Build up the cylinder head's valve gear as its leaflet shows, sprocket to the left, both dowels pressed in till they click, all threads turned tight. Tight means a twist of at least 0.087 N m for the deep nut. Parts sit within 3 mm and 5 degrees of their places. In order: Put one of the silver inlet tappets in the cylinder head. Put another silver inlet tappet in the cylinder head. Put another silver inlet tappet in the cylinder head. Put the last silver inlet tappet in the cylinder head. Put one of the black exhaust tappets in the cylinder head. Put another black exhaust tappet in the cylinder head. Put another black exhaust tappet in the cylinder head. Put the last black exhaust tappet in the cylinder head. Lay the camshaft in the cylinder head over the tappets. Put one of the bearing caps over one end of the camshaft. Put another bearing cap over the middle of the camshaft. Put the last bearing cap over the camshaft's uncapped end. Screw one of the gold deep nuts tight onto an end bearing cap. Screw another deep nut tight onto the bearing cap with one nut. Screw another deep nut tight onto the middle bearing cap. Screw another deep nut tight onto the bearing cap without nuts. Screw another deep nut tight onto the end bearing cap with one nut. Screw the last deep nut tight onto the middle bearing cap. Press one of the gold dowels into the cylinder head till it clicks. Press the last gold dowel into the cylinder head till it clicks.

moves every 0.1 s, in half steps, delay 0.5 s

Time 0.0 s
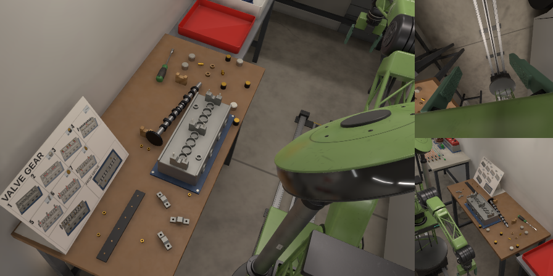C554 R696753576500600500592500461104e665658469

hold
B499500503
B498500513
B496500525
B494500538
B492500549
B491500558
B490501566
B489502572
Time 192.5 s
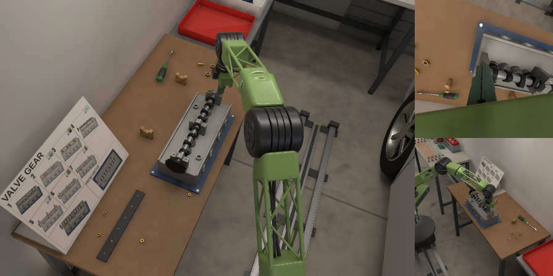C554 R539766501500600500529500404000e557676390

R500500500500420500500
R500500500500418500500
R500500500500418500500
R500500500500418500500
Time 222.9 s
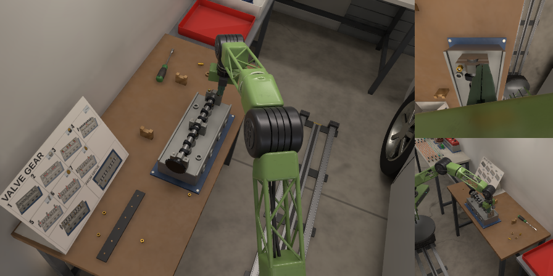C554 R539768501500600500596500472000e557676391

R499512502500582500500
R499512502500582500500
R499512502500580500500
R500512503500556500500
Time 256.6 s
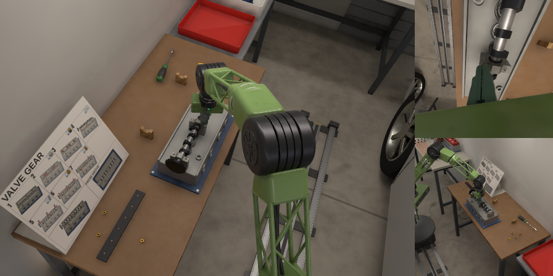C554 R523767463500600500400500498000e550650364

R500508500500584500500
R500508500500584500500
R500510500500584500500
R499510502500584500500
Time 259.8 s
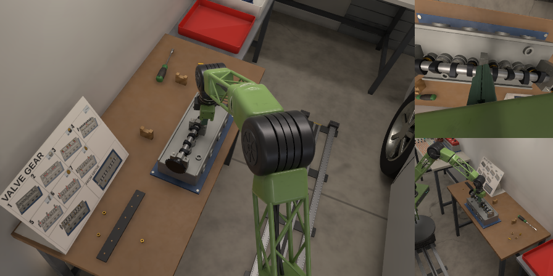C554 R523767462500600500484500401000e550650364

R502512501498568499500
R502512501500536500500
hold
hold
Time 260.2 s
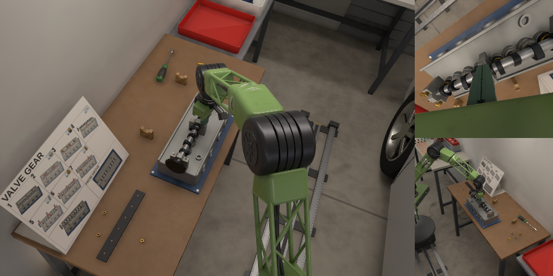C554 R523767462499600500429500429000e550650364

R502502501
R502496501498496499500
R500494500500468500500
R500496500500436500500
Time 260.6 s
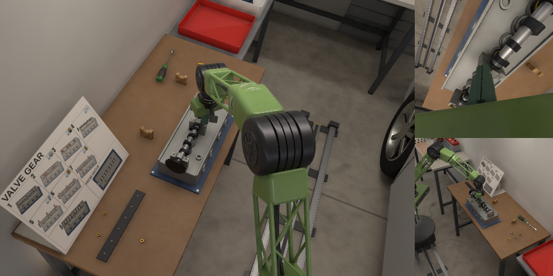C554 R523767463500600500411500454000e550650364

R500498500500420500500
R500502500500418500500
R500500500500418500500
R500500500500418500500
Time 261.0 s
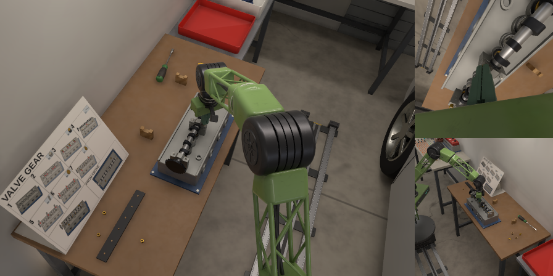C554 R523767463500600500416500445000e550650364

R500500500500418500500
R500500500500418500500
R500500500500418500500
R500502500500418500500
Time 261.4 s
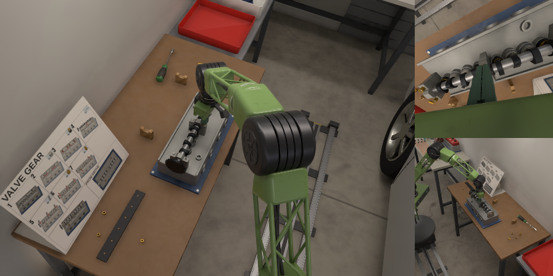C554 R523767463500600500463500407000e550650364

R500500500500420500500
R500500500500420500500
R500500500500418500500
R500500500500418500500
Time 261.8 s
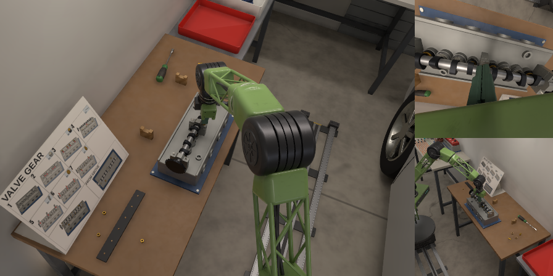C554 R523767463500600500524500403000e550650364

R500500500500418500500
R500500500500418500500
R500502500500418500500
R500502500500418500500
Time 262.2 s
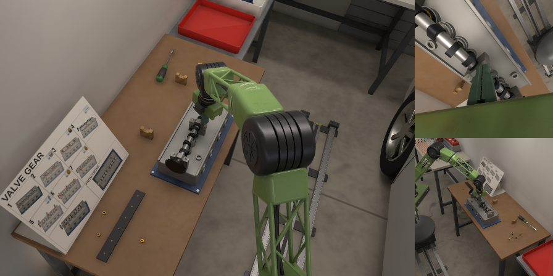C554 R523767463500600500576500435000e550650363

R500500500500418500500
R500500500500418500500
R500500500500418500500
R500500500500418500500
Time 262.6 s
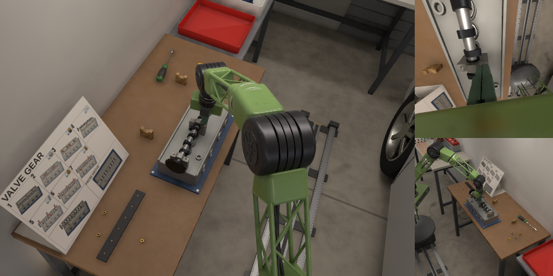C554 R523767463500600500600500491000e550650363

R500500500500418500500
R500500500500418500500
R500500500500420500500
R500500500500420500500
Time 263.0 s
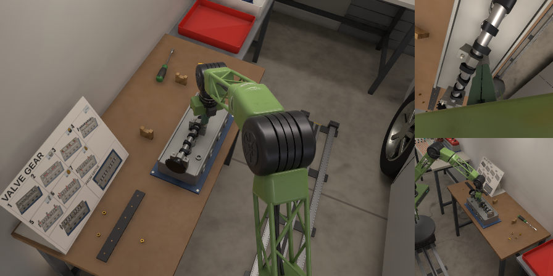C554 R523767463500600500586500551000e550650363

R500500500500418500500
R500500500500418500500
R500500500500418500500
R500500500500418500500
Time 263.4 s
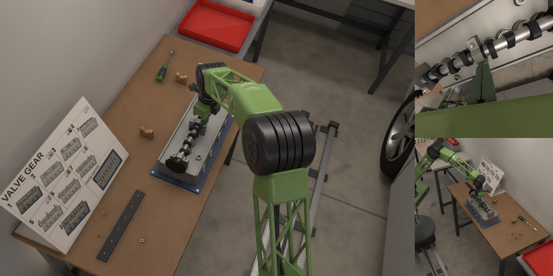C554 R523767463500600500541500591000e550650363

R500500500500418500500
R500500500501418498500
R500500500501418498500
R500500500500418500500
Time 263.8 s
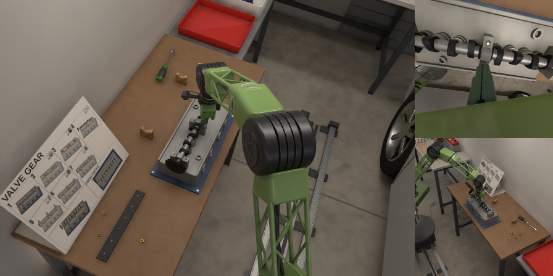C554 R523767463500600500481500598000e550650364

R500500500500418500500
R500502500500418500500
R500500500500418500500
R502502501500430500500
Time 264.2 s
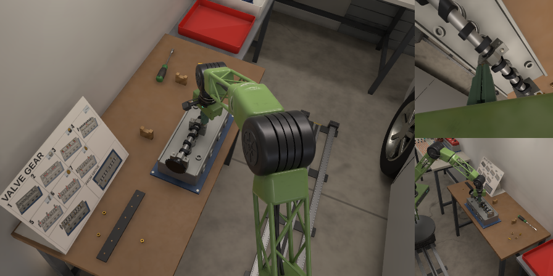C554 R523767463500600500427500568000e550650363

R500506500500460500500
R500510500500498500500
R500508500500540500500
R500506500500570500500
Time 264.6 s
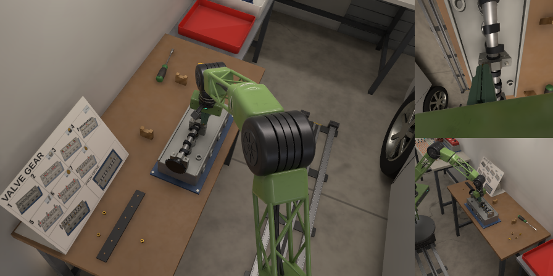C554 R523767463500600500401500513000e550650363

R500508500500582500500
R500508500500584500500
R500508500500584500500
R500508500500584500500
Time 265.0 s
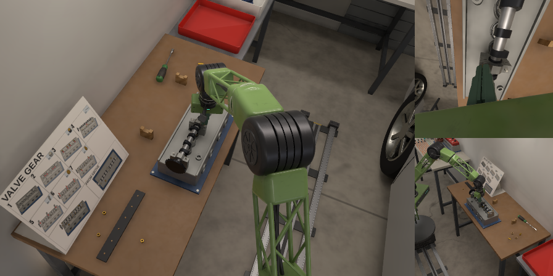C554 R523767463500600500400500508000e550650364

R500510500500584500500
R499510502499584502500
R499510502499584502500
R499512502500584500500
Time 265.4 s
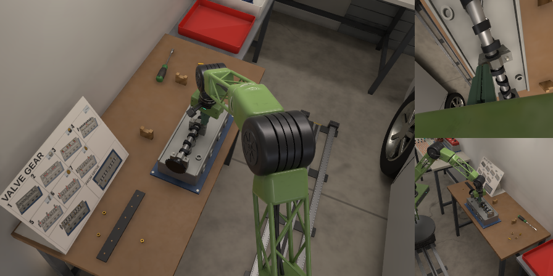C554 R524767463500600500423500564000e550650364

R499512502500584500500
R499512502500584500500
R499512502500584500500
R499512502500584500500
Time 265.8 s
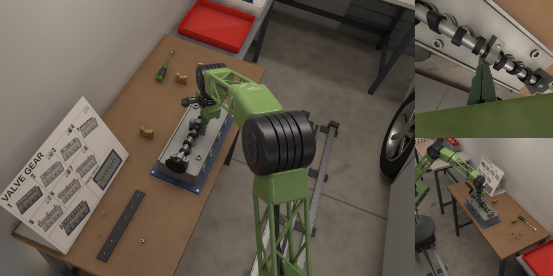C554 R524768462500600500475500597000e550650364

R499512502500584500500
R498512503500584500500
R498512503500584500500
R499512504500584500500
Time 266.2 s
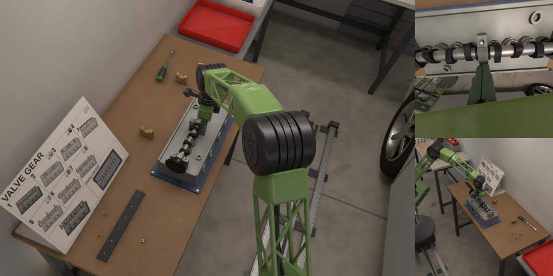C554 R524768462500600500536500593000e550650364

R499512504500584500500
R499512504500584500500
R500512503500584500500
R500512503502584501500
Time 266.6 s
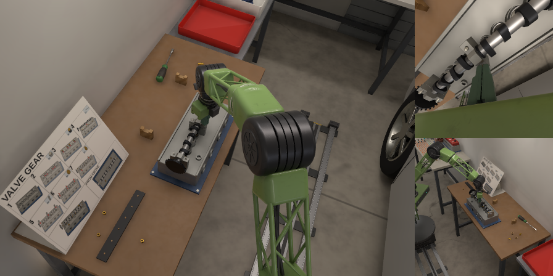C554 R524768462500600500583500555000e550650364

R500512503500584500500
R500512503500584500500
R500512503500584500500
R500512503500584500500
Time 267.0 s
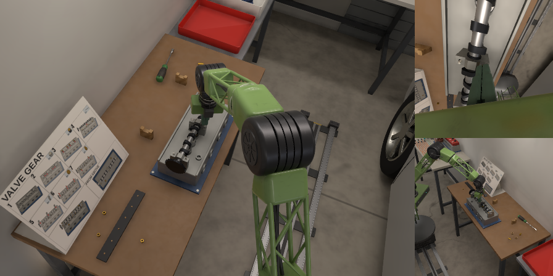C554 R523768462500600500600500497000e549650364

R500512503500584500500
R500512503500584500500
R500512503500584500500
R500512503500584500500
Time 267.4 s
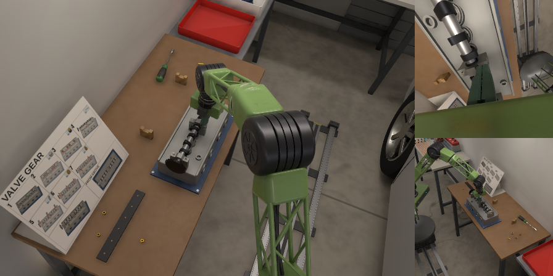C554 R523768462500600500575500433000e550650364

R502512501500584500500
R502512501500584500500
R502512501500584500500
R502512501498584499500
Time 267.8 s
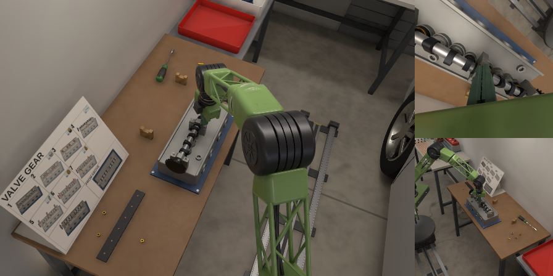C554 R523768462500600500529500404000e550650364

R502512501498584499500
R502512501500584500500
R502512501500584500500
R502512501500568500500
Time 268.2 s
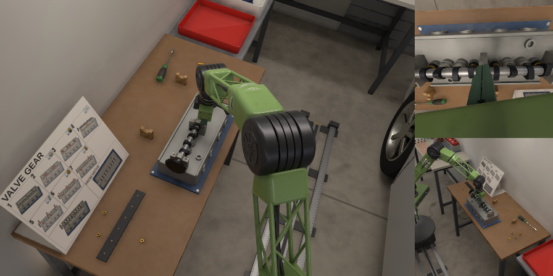C554 R523768462499600500468500405000e550650364

R502512501498536499500
hold
hold
R502504501
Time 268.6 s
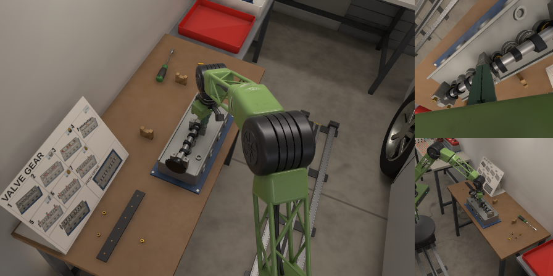C554 R523768462500600500419500441000e550650364

R502496501500496500500
R502494501500466500500
R500496500500436500500
R500500500500422500500
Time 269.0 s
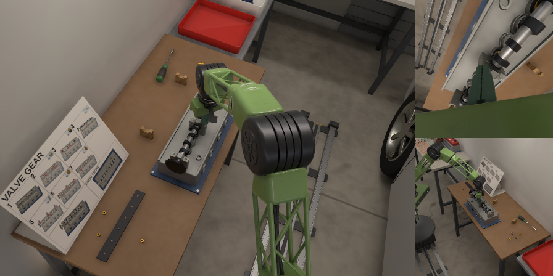C554 R523768462500600500411500454000e550650364

R500500500500418500500
R500500500500418500500
R498500499500418500500
R500500500500418500500
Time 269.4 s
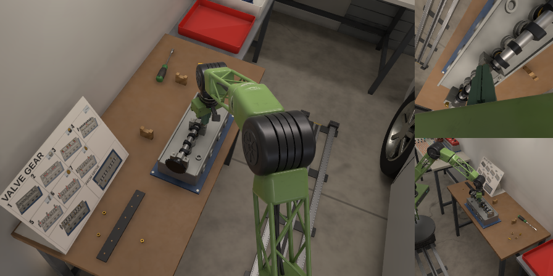C554 R524767463500600500430500428000e550650364

R500500500500418500500
R500502500500418500500
R500500500500418500500
R500500500500418500500
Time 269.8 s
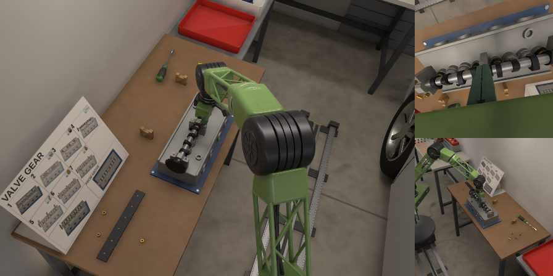C554 R523767463500600500477500403000e550650364

R500500500500418500500
R500500500500418500500
R500500500500418500500
R500500500500418500500
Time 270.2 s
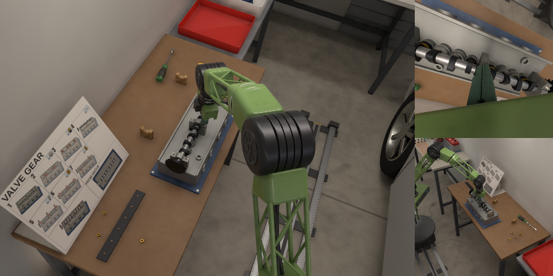C554 R523767463500600500538500408000e550650364

R500500500500418500500
R500500500500418500500
R500502500500418500500
R500500500500420500500
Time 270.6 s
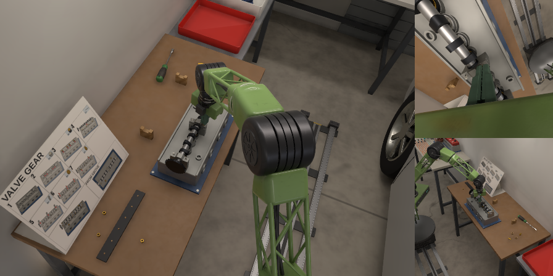C554 R523767463500600500585500447000e550650363

R500500500500420500500
R500500500500418500500
R500500500498418499500
R500500500498418499500
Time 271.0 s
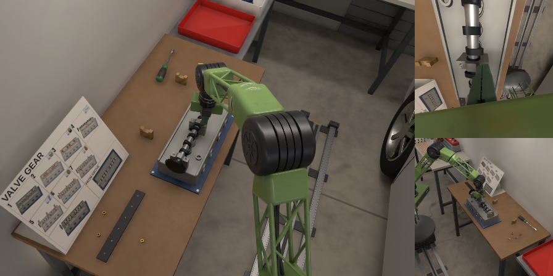C554 R523767463500600500599500514000e550650363

R500502500500418500500
R500500500500418500500
R500500500500418500500
R500500500500418500500
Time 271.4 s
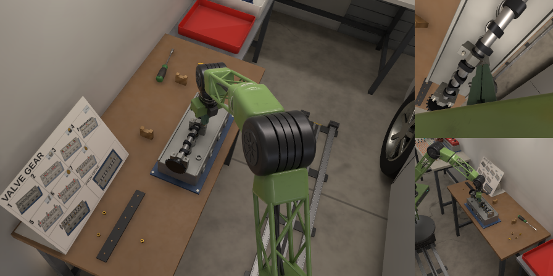C554 R523767463500600500578500563000e550650364

R500500500500418500500
R500500500500418500500
R500500500500418500500
R500500500500418500500
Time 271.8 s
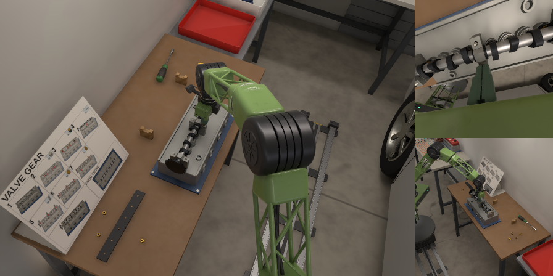C554 R523767463500600500526500596000e550650364

R500500500500418500500
R500500500500418500500
R500500500500420500500
R500500500500420500500
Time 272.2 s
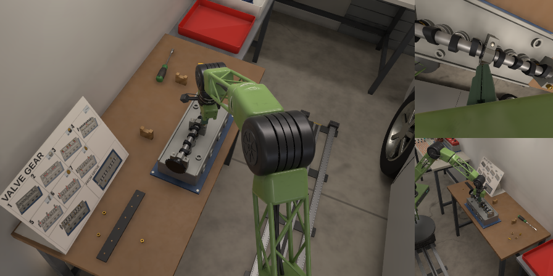C554 R523767463500600500465500594000e550650364

R500500500500418500500
R500500500500418500500
R500502500500428500500
R500508500500458500500
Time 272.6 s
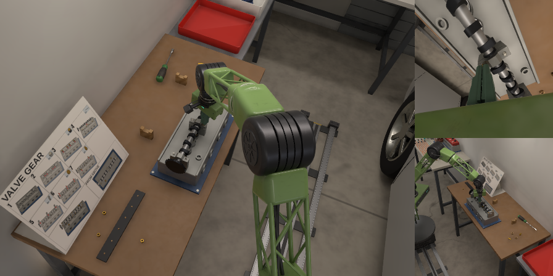C554 R523767463500600500417500556000e550650364

R500510500500498500500
R500508500500540500500
R500506500500570500500
R500508500500582500500
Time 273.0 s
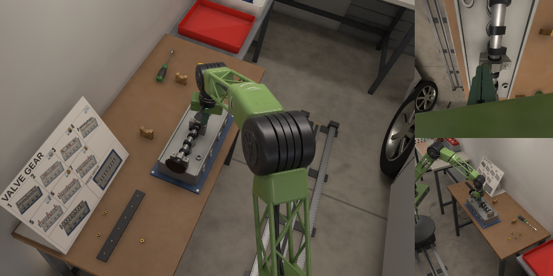C554 R523767463500600500400500501000e550650364

R500508500500584500500
R500508500500584500500
R500508500500584500500
R500510500500584500500
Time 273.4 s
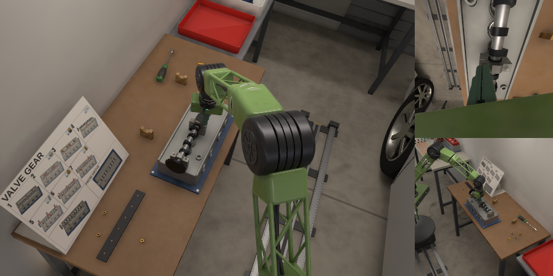C554 R523768463500600500403500523000e550650364

R500510500500584500500
R499510502500584500500
R499510502499584502500
R499512502499584502500
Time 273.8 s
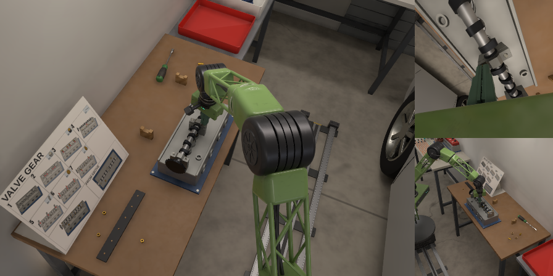C554 R524768462500600501440500580000e550650364

R499512502500584500500
R499512502500584500500
R499512502500584500500
R499512502500584500500
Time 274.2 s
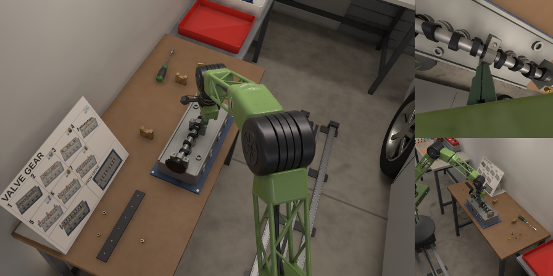C554 R524768462500600500490500599000e550650364

R499512502500584500500
R500512503500584500500
R500512503500582500500
R500512503500582500500
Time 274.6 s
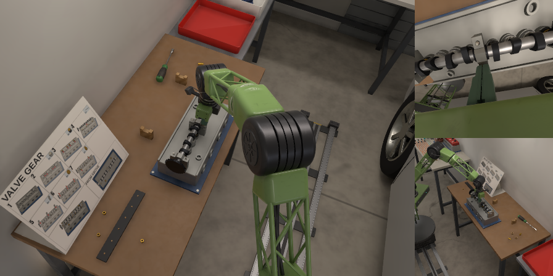C554 R524768462500600500556500583000e550650364

R500512503500584500500
R500512503500584500500
R500512503500584500500
R500512503500584500500
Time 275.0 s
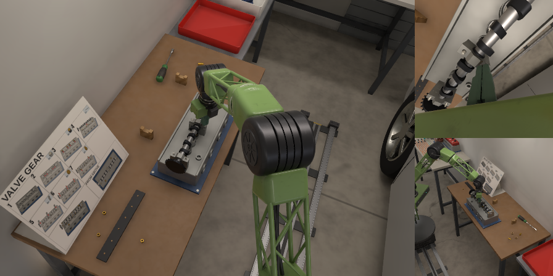C554 R523768462500600500591500542000e549650364

R500512503500584500500
R500512503500584500500
R500512503500584500500
R500512503500584500500
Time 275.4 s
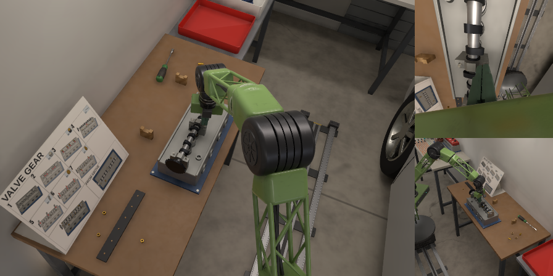C554 R523768462500600500597500474000e549650364

R500512503500584500500
R500512503500584500500
R500512503500584500500
R502512501500584500500
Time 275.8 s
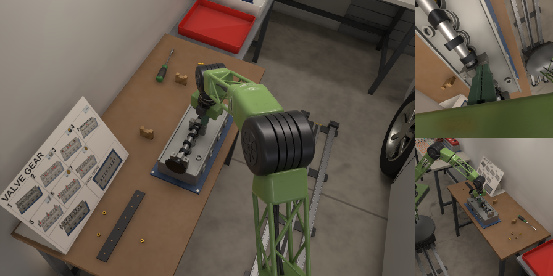C554 R523768462500600500564500423000e549650364

R502512501501584498500
R502512501501584498500
R502512501500584500500
R502512501499584502500
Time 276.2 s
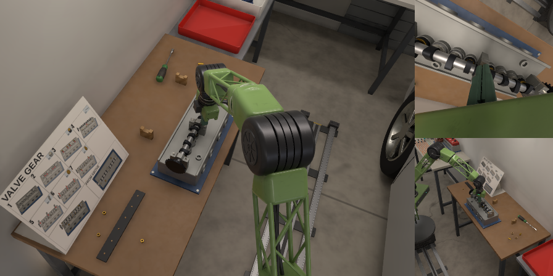C554 R523768462500600500515500401000e550650364

R502512501500584500500
R502512501498584499500
R502512501498568499500
R502512501500536500500
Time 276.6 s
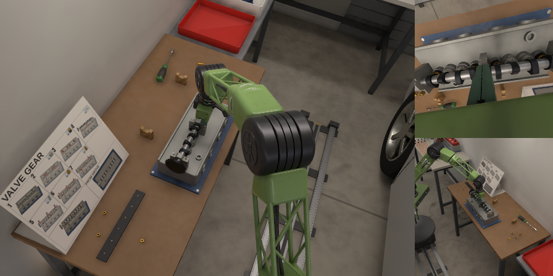C554 R523768462500600501454500411000e550650364

hold
hold
R502500501498500499511
R502490501500496500500
